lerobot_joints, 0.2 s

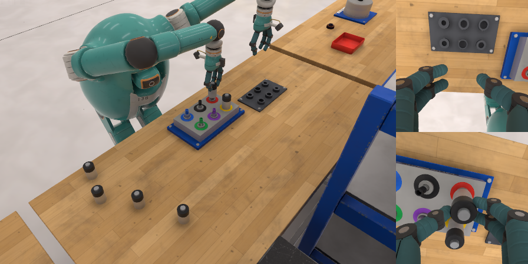R joints 139 22 -85 88 116 -81 -15, 373 144 986, -3 2 -100, -29 96 3, 25, tips 0 -21 144, 12 22 146, -12 21 146. L joints 132 101 -85 108 -67 104 -52, 419 374 1071, -1 0 -100, 3 -100 0, 40, tips 0 29 145, 12 -28 146, -12 -27 146. Torso joints 407. Base. Camera 1052 -603 1700, -52 50 -70, 71 71 -2
{"right_j1.pos": 138.5, "right_j2.pos": 22.0, "right_j3.pos": -85.0, "right_j4.pos": 87.6, "right_j5.pos": 116.5, "right_j6.pos": -80.5, "right_j7.pos": -14.8, "right_grip.pos": 20, "right_thumb_x.pos": 0.0, "right_thumb_y.pos": -21.1, "right_thumb_z.pos": 144.2, "right_index_x.pos": 11.5, "right_index_y.pos": 22.1, "right_index_z.pos": 146.1, "right_middle_x.pos": -11.5, "right_middle_y.pos": 20.5, "right_middle_z.pos": 146.0, "left_j1.pos": 131.5, "left_j2.pos": 101.1, "left_j3.pos": -84.6, "left_j4.pos": 107.6, "left_j5.pos": -66.5, "left_j6.pos": 103.7, "left_j7.pos": -51.7, "left_grip.pos": 31, "left_thumb_x.pos": 0.0, "left_thumb_y.pos": 29.2, "left_thumb_z.pos": 145.2, "left_index_x.pos": 11.5, "left_index_y.pos": -27.9, "left_index_z.pos": 146.5, "left_middle_x.pos": -11.5, "left_middle_y.pos": -27.1, "left_middle_z.pos": 146.1, "t1.pos": 407.1, "forward.pos": 0.0, "left.pos": 0.0, "turn_left.pos": 0.0}

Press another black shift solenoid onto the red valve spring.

{"right_j1.pos": 137.9, "right_j2.pos": 21.8, "right_j3.pos": -86.2, "right_j4.pos": 88.4, "right_j5.pos": 115.8, "right_j6.pos": -78.9, "right_j7.pos": -14.3, "right_grip.pos": 9, "right_thumb_x.pos": 0.0, "right_thumb_y.pos": 14.8, "right_thumb_z.pos": 124.2, "right_index_x.pos": 11.5, "right_index_y.pos": -9.6, "right_index_z.pos": 132.1, "right_middle_x.pos": -11.5, "right_middle_y.pos": -10.2, "right_middle_z.pos": 132.0, "left_j1.pos": 131.6, "left_j2.pos": 101.1, "left_j3.pos": -84.6, "left_j4.pos": 107.7, "left_j5.pos": -66.5, "left_j6.pos": 103.7, "left_j7.pos": -51.6, "left_grip.pos": 32, "left_thumb_x.pos": 0.0, "left_thumb_y.pos": 28.9, "left_thumb_z.pos": 144.7, "left_index_x.pos": 11.5, "left_index_y.pos": -28.3, "left_index_z.pos": 146.6, "left_middle_x.pos": -11.5, "left_middle_y.pos": -27.5, "left_middle_z.pos": 146.2, "t1.pos": 407.2, "forward.pos": -0.1, "left.pos": 0.2, "turn_left.pos": 0.0}
